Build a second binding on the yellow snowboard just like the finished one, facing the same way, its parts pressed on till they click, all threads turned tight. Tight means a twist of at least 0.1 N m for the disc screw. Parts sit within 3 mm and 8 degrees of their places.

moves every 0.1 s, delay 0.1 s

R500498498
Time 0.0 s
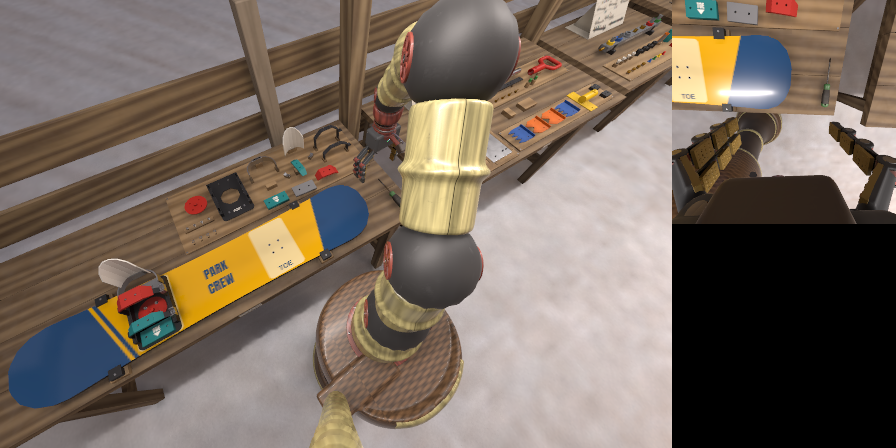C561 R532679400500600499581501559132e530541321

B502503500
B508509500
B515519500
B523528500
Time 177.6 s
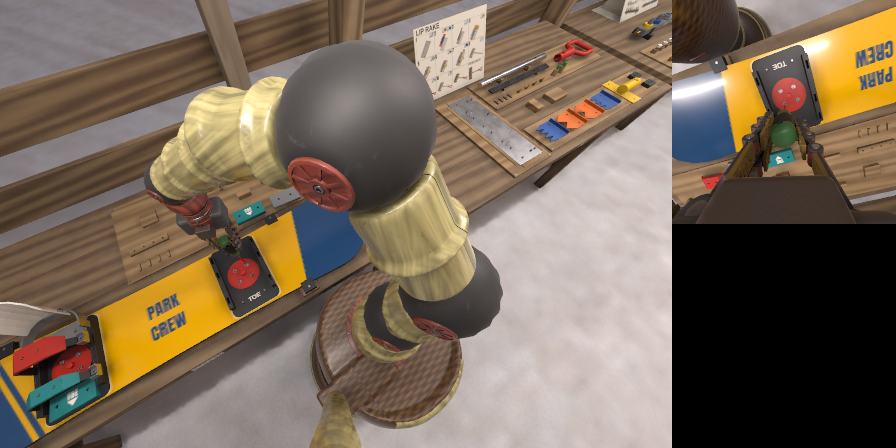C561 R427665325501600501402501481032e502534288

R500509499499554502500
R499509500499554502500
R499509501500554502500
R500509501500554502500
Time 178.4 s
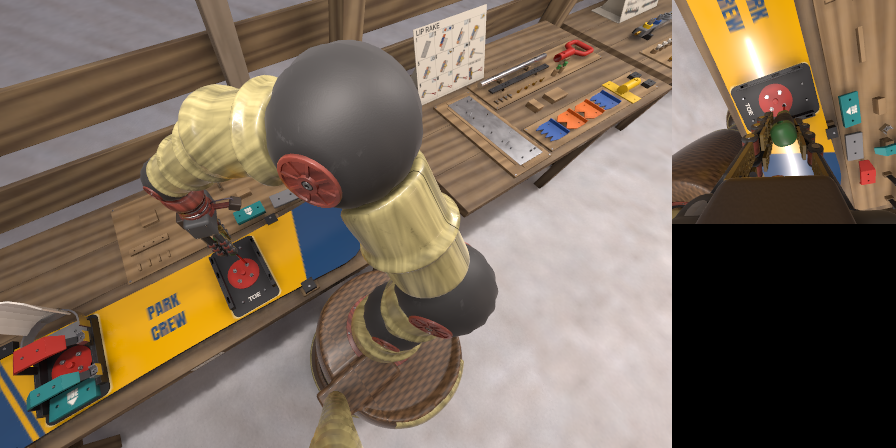C561 R425665326501600499482501598032e501535289

R503509502501554501500
R504509502501554501500
R504509501500551501500
R504509500500532501500
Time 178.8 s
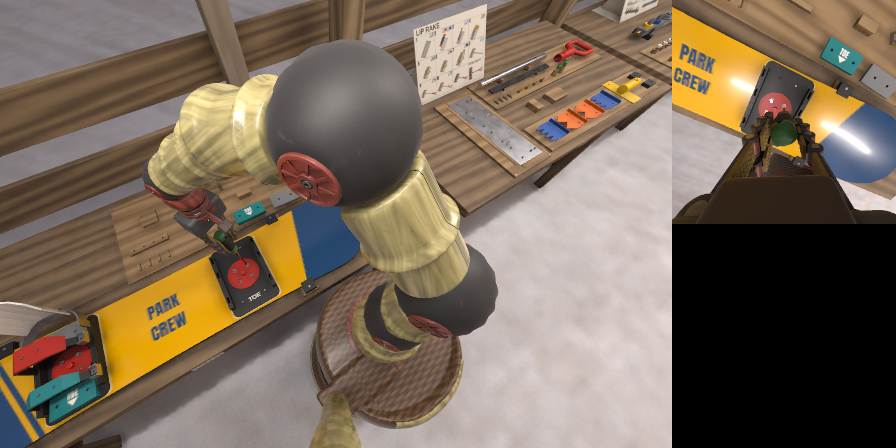C561 R425665327501600500558500582032e501535289

R503509499500512500500
hold
hold
R503503501
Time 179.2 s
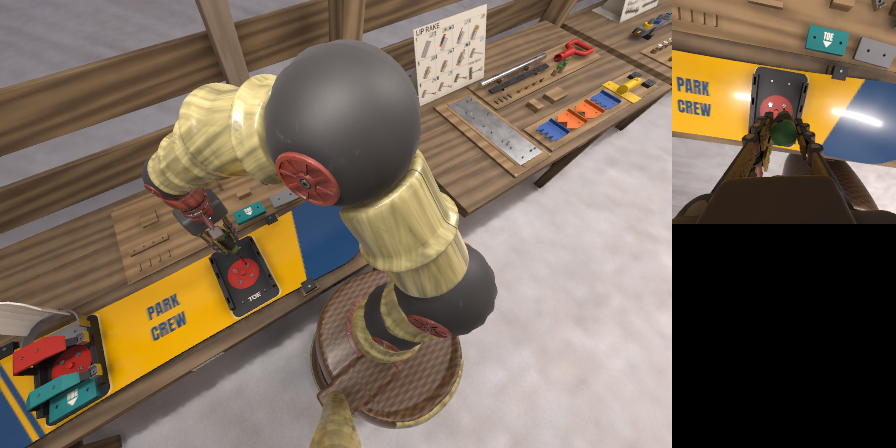C561 R425665327501600500572499569032e501535289

R502498504500496501500
R500497503500478501500
R499496498501458500500
R499497495501449500500
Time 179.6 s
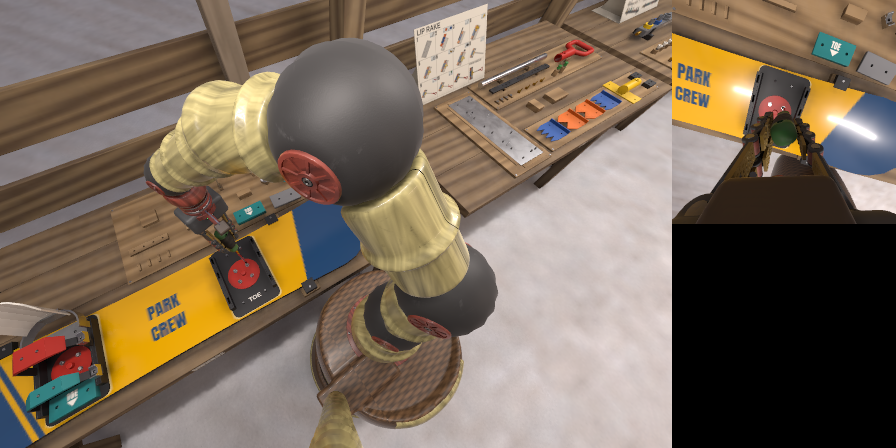C561 R426665328500600500562500578032e502535289

R500497494500447500500
R501498495500447500500
R501498496500447500500
R502499495500447500500
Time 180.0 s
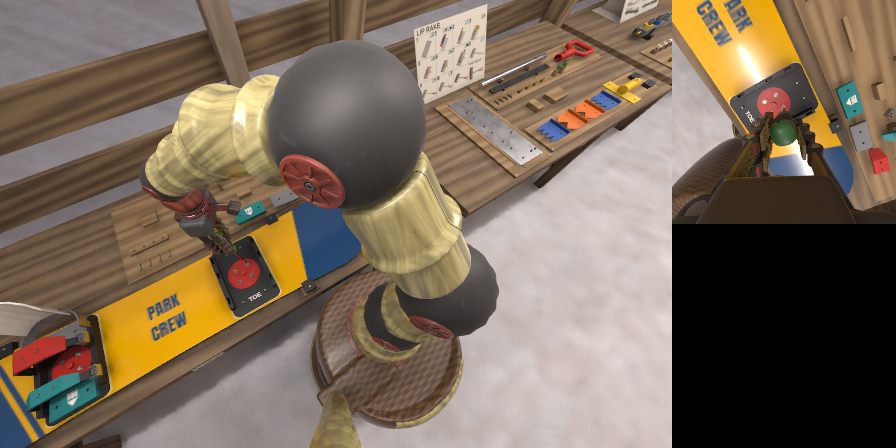C561 R425664326500600500479500598032e502534288

R503498495500447500500
R504498495500447500500
R505498496500447500500
R506498497500446500500
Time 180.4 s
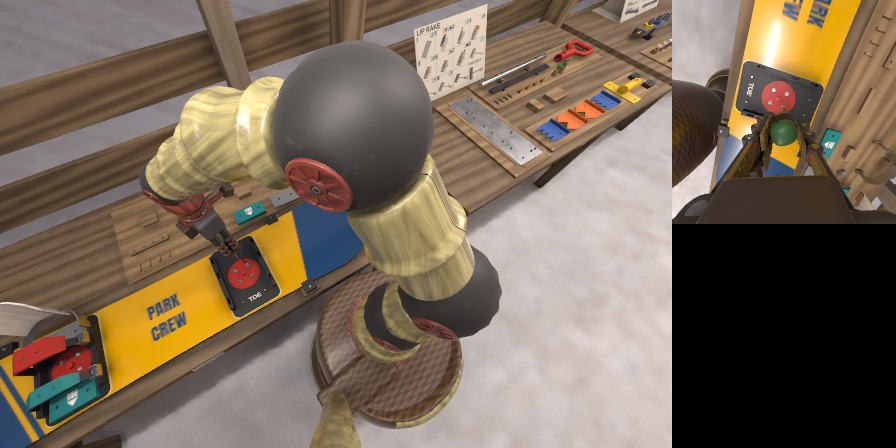C561 R426664324500600500416500554032e503534287

R506498498500446500500
R506498499500447500500
R506499499500451500500
R505502499500469500500
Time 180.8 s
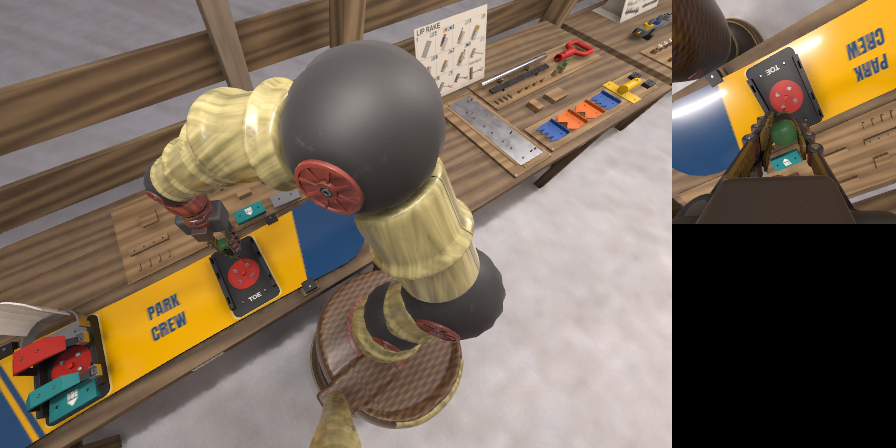C561 R427664323500600500401500487032e504534287

R502505500500492500500
R499504500500520500500
R496502501501542501500
R496502501501552502500
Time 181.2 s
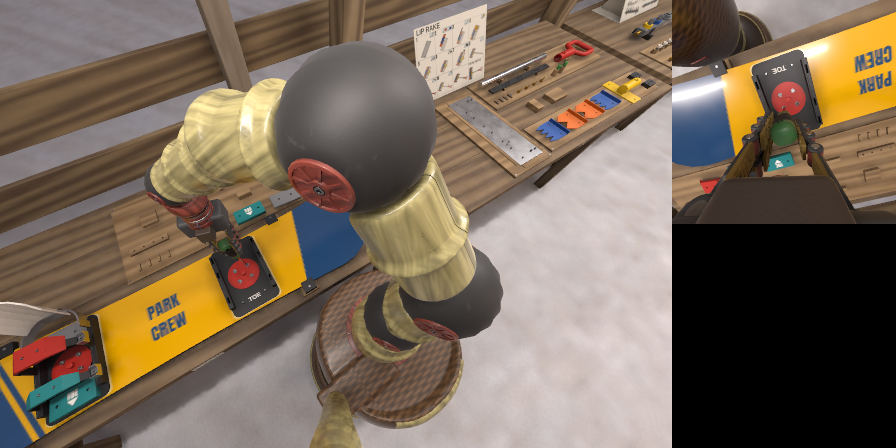C561 R427665323501600499402501481032e503534288

R496502502501554502500
R496502503501554502500
R497502504501555501500
R498502505502555501500
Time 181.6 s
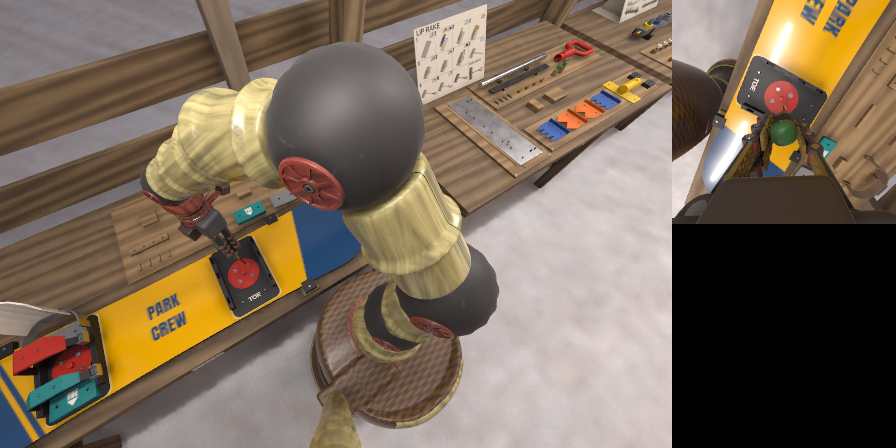C561 R425665324501600499417502556032e501535288

R499502506502554501500
R501502506502554501500
R502502506502555501500
R503502506502555501500
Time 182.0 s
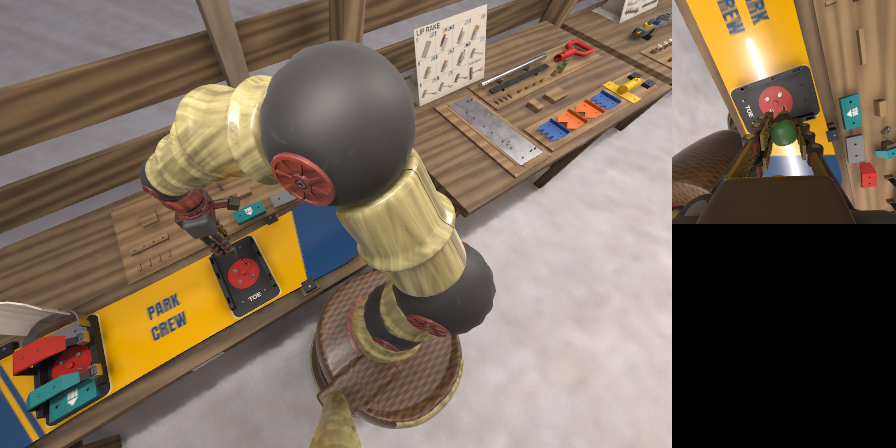C561 R424666326501600498483502598032e500535289

R504502506502554500500
R504502505502554500500
R505502504502551500500
R504502503502532500500
